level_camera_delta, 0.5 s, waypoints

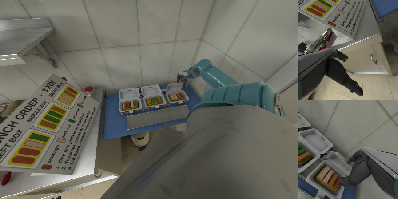R 219 465 538, -1 100 1, -22 -1 98, 36, tips 15 12 124, 15 82 125, 6 43 74. L -342 586 -87, 0 100 0, 74 0 -67, 96, tips 15 12 123, 21 -106 124, 4 -106 125. Base. Head -48 49. Camera 627, 0 76 65, 100 0 0

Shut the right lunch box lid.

R512514447499500500510t500492500i500508500m500500500 L500500500 B500500500
